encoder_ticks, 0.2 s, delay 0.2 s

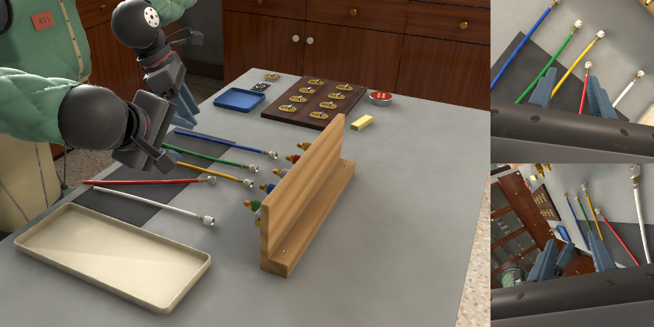R joints -45 108 37 96 160 -60 15, 754 -480 181, 17 82 -55, -26 -50 -83, 44. L joints 104 -4 -98 91 79 -91 112, 698 -307 138, 41 14 -90, 30 -95 -2, 44. Torso joints 493. Camera 1091 -1133 579, -27 81 -52, 95 32 -1
1531,3281,2466,3136,3863,1368,2218,44,3228,2000,931,3083,2948,1014,3324,44,493

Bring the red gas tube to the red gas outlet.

1387,3262,2596,3132,3905,1403,2195,44,3204,1926,896,3024,2902,1019,3378,44,493
